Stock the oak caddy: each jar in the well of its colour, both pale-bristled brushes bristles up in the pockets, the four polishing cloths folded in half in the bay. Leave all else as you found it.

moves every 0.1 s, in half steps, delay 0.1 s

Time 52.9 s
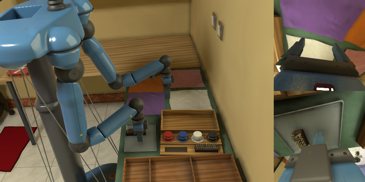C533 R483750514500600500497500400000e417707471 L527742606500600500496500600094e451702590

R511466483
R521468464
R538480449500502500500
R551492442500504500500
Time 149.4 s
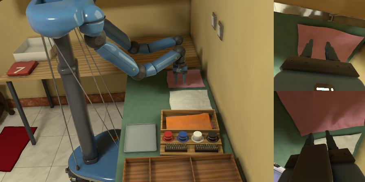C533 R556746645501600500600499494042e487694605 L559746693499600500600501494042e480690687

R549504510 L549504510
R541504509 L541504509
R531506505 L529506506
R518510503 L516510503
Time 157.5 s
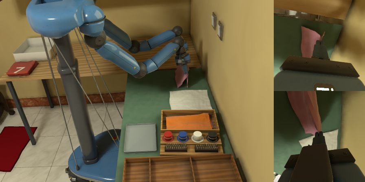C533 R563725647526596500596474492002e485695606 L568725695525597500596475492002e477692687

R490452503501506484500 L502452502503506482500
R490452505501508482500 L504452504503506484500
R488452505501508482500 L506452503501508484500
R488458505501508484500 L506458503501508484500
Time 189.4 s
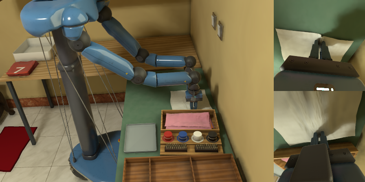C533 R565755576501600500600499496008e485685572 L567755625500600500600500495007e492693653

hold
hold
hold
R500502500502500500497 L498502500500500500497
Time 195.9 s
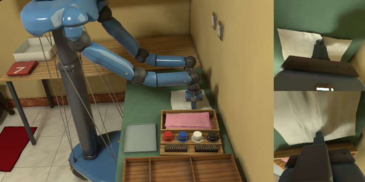C533 R565755576501600500600499496000e485685572 L566755625500600500600500495002e492693653

R504484502
R508490503500500500540
R508496503500500500540
R506498503500500500540
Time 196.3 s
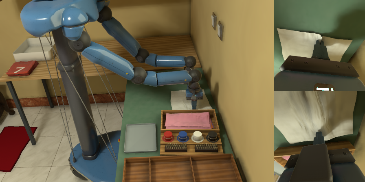C533 R566753577500600500600500496007e486683572 L566755625500600500600500495002e492693653

R504500502500500500537
hold
R500506500
R500510500
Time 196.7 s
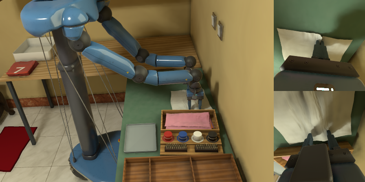C533 R566753577501600500600499496052e487682572 L566755625500600500600500495002e492693653

R500510500
R500508500
R500508500
R500508500
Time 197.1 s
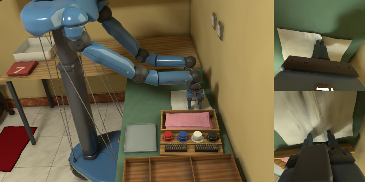C533 R566755577501600500600499496052e487682572 L566755625500600500600500495002e492693653

hold
hold
R500504500500500500493
hold
hold
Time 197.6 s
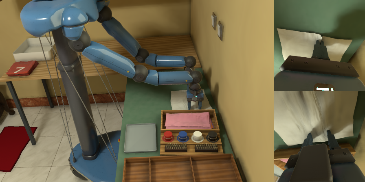C533 R566755577500600500600500496052e488681572 L566755625500600500600500495002e492693653

hold
R500504500502500498495
hold
R500504500500500500500
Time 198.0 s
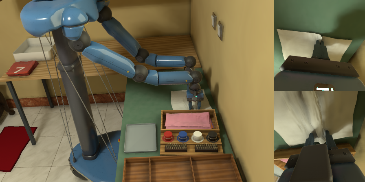C533 R566755577501600501600499496041e487682572 L566755625500600500600500495002e492693653

hold
R502504500500500500494
hold
hold
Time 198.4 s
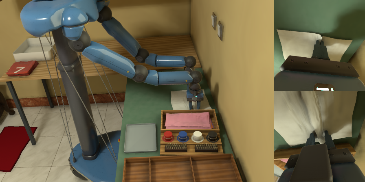C533 R566755577500600500600500496035e488681572 L566755625500600500600500495002e492693653

R500504500
R500504500500500498494
hold
hold
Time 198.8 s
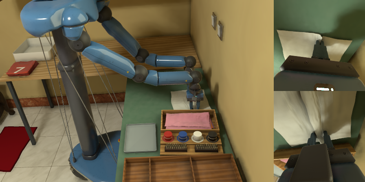C533 R566755577501600500600499496030e487682572 L566755625500600500600500495002e492693653

hold
R502504500500500500495
hold
hold
hold
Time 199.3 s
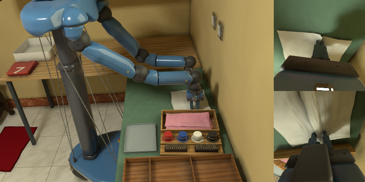C533 R566755577501600500600499496025e488681572 L566755625500600500600500495002e492693653

R500504500502500500494
hold
hold
hold
R500504500500500498494
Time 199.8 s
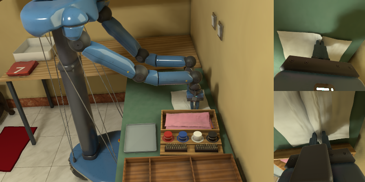C533 R566755577500600501600500496020e488681572 L566755625500600500600500495002e492693653

hold
R500504500500500500500
hold
R500504500500500500495
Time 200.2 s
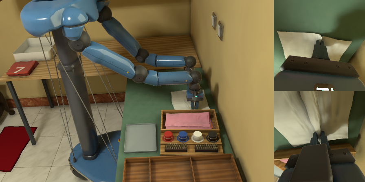C533 R566755577501600500600499496014e487682572 L566755625500600500600500495002e492693653

hold
hold
hold
R500504500500500500494
R500504500500500500494
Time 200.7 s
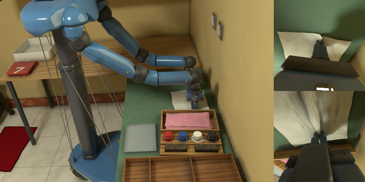C533 R566755577501600500600499496010e487682572 L566755625500600500600500495002e492693653

R500504500500500500497
hold
R500504500500500500495
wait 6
R500498500500496500500 L500496500498496500500
R500490500500492498500 L500490500498492500500
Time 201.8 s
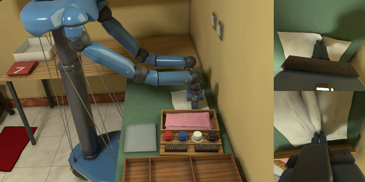C533 R566755577501600500600499496009e487682572 L566755625500600500600500496002e492693653

R498476500500494496500 L500476502500494498500
R496462500501498494500 L498462502501498494500
R496452502501500494500 L496452502501500492500
R496448504499500492500 L496448504499500490500
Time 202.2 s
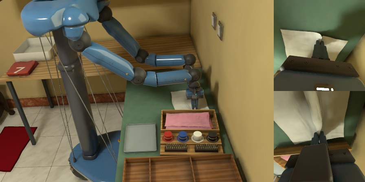C533 R566749577504600501600496500009e483687572 L566749625503600499600497499002e489695654

R497448506499502488500 L497448506499500488500
R493450507501502486500 L499448508501502486500
R491450509501504486500 L499450508503504486500
R491452511501504484500 L499450508503504484500
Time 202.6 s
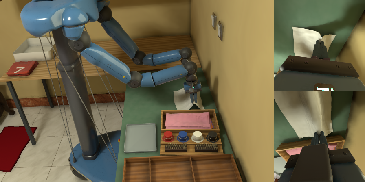C533 R565738579514599501599486498009e477693573 L566738626512599499599488498002e485698655

R491452511501504484500 L499452510501506484500
R489452511503506484500 L501454512501506484500
R489454513503508484500 L501456514501506484500
R491456513501506486500 L501456512503506484500
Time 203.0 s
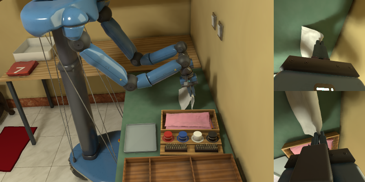C533 R563727581526596501596474494009e471697574 L566727629524597499597476494002e482701656

R491458515501506486500 L503456514503506486500
R489458517501508486500 L505456514501508486500
R487458517501510486500 L505458516501510486500
R489458517501510486500 L505460518501510486500
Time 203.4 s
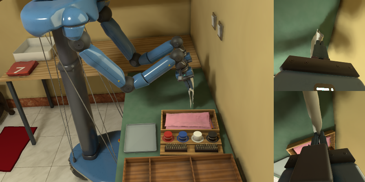C533 R560718584537593500592463488009e468700575 L566718631535594499593465488002e480702657

R490464519501508488500 L507464515501508486500
R491470517501508488500 L507468511501508488500
R493478511501506492500 L505478510501506492500
R497486506500504496500 L502488506
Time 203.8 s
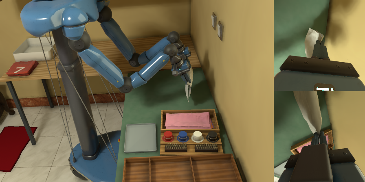C533 R558710588546589498587455482009e465701577 L568710635544590497588457482002e480703659

R498494502500502498500 L500494502500502498500
hold
R500500500
L500500500
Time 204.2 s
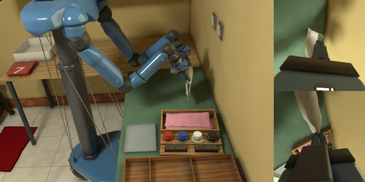C533 R558709589547588497587454481009e465701578 L568709635545589496587455480002e480703659

hold
hold
hold
B500500495
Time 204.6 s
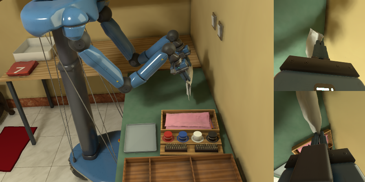C533 R558709589547588497587454481009e465701578 L568709635545589496587455480002e480703659

B500500485
B500500471
B500500458
B500500447
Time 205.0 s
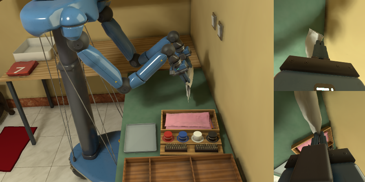C533 R556709580546588494585454476009e461701573 L568709625544589493586455475002e482703653

B500500439
B500500432
B500500428
B500500426
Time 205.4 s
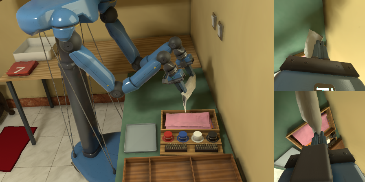C533 R544709551544588486579454460008e450701563 L565709594542589485580455459002e487703637

B500500428
B500500432
B500500439
B500500448
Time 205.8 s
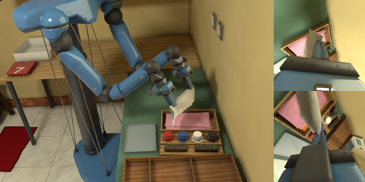C533 R525709523540588477568454444008e436701555 L555709560538589476569455443002e487703620

B500500459
B500500471
B500500484
hold
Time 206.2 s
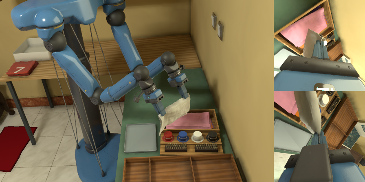C533 R513709511538588472562454436008e429701553 L547709544535589472562455435002e486703612

hold
hold
hold
hold
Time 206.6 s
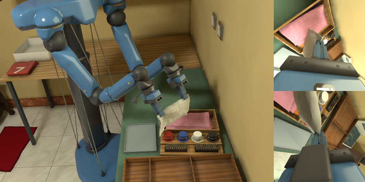C533 R513709511537588472562454436008e429701553 L547709544535589472562455435002e486703612

hold
hold
hold
hold
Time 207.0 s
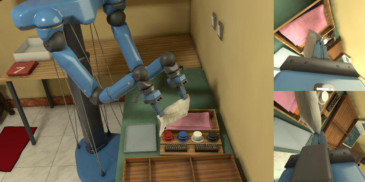C533 R512709510537588472561454436008e429701553 L547709543535589472562455435002e486703612

hold
hold
hold
hold
R500498502500502500500 L504498500500502500500
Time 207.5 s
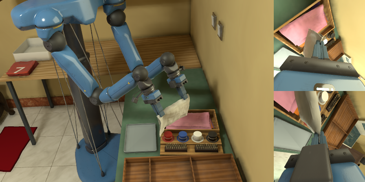C533 R512709510537588472561454436008e429701553 L547709543535589472562455435002e486703612

R502498506502506500500 L510498497502506500500
R505500510502512498500 L519500492502512498500
R507500511504516498500 L527500488504516496500
R507498515504520498500 L531498485504520496500
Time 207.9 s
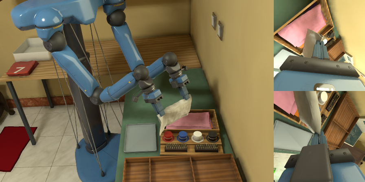C533 R513709512536589471556454430008e430701554 L550709542534589471556456430002e489701611

R509498517504524496500 L535498483504524496500
R510500521504524496500 L535498483504526496500
R510498521506524498500 L533498481506526496500
R512498521506526498500 L532498479506524496500
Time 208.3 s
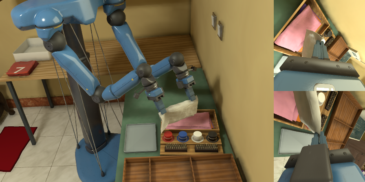C533 R516709517533589467541456420008e433700556 L558709538531590468540457419002e494697608

R512500519504526496500 L530498479504524496500
R514500521504526496500 L530500479504526496500
R514498523504526496500 L530500477504528496500
R516498527504530496500 L530498473504530496500
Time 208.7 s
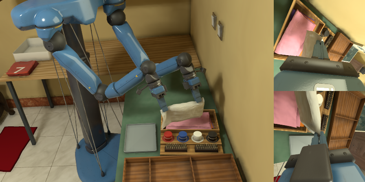C533 R519709521529589464522457412008e436698559 L565709533526590465522459411002e500692605

R518500529504532496500 L530500471503532494500
R520502528504532496500 L528500470503532494500
R520504524504530496500 L524502472503528494500
R515504517504524496500 L518502476504524496500
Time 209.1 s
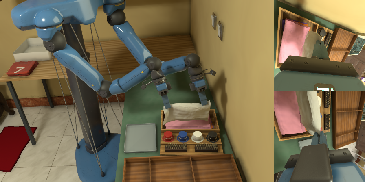C533 R523709527522589460499459409008e441695562 L571710526521590462499462408002e506686601

R511504511506516496500 L512504481504518496500
R506512501506510498500 L505512484
R499518492 L501518486502502498500
R497518490502500500500 L499518490
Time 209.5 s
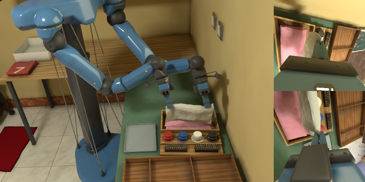C533 R525712528521590461490462408008e442694562 L572712523519591463491464407002e507682599

R497516492502498500500 L499514492502500498500
hold
hold
L500500500500500500500
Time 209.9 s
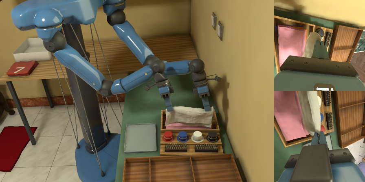C533 R525714527521590462490463408008e441695562 L572714522520591464490465407002e507682599

L500500500
hold
hold
hold
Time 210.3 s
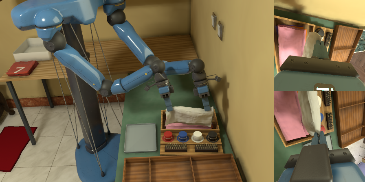C533 R525714527521590462491463408008e441695562 L572714522519591464490465407002e507682599

hold
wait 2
R498500498
R498502496 L502502498
R500506496 L502506496
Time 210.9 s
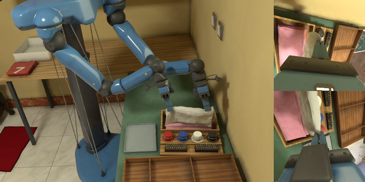C533 R525714526521590462491463408008e441695562 L572714522519591464490465407002e507682598

R501512494 L503512494
R501518492 L503518492
R500524494 L503522494
R500526498 L502524498
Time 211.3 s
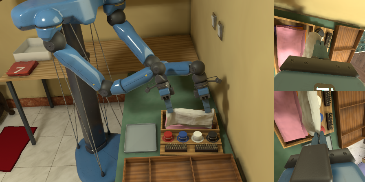C533 R526717525521590462491463408008e440695561 L572718520519591464490465407002e507681598

R500524506 L500524506
R499522514 L503522512
R499518518502500500500 L503518518
R502516520 L502516522502500500500
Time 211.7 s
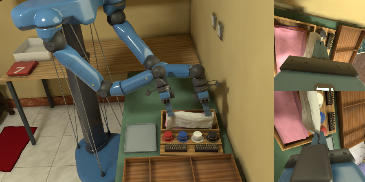C533 R526723527521590462490463407008e439696562 L573723522519591464490465407002e506684600

R502514522 L502514522
R500512524 L504512524
R500512526502500500500 L504512526
R500512526 L502512526502500498500
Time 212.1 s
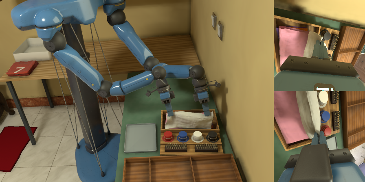C533 R526726531521590463490464407008e438697564 L573726527519592464490466407002e506687603

R502514526 L502512524
R502514524502500500500 L504514522
R502514522 L504514522502500500500
R502514522 L504516522
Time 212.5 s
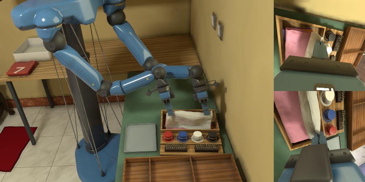C533 R527729536521591464490465407008e438698566 L574729532520592465490467406002e505690606

R500516522502500500500 L504516520
R500516522 L502516520
R502516520 L502516520
R502518520 L504516520502500500500
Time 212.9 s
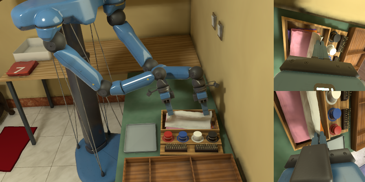C533 R527732541521591465490466406008e437698568 L574733536519592466490467406002e504692609

R500518522502500500500 L504516520
R500518522 L502518520502500500500
R500518520504500500500 L502518520504500498500
R500518520 L504518520
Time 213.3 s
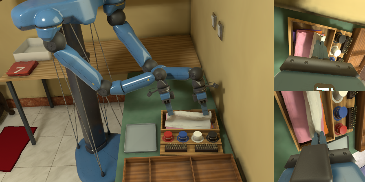C533 R528736545521591465490467406008e437699569 L575736541519593468490469405002e503694611

R502518520504500500500 L504518520
R502518520 L504518520504500500500
R502518520504500500500 L504518520
R500520520504500500500 L501518518504500498500
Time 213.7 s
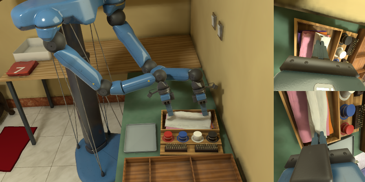C533 R528740550522592468490469405008e436699571 L575740545519593470490471405002e502696613

R499520518504500500500 L501520518504498498500
R499518516506498500500 L501518516504498500500
R501514512 L503514512504500500500
R501508508 L502508506
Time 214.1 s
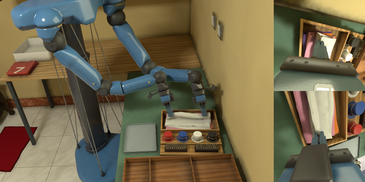C533 R528744553522593471490473404008e436699571 L575745548520594472490474404002e502697615

L502504504
hold
hold
R498500500
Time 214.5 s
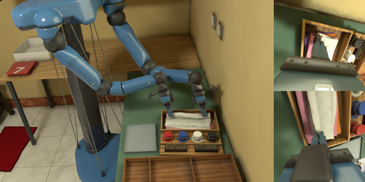C533 R529745554522593471490473404008e436699571 L576746549520594473490475404002e502697615

hold
R498500502
R499500506
R499500510 L500498502
R501500512 L500498506
R501500514 L502498506
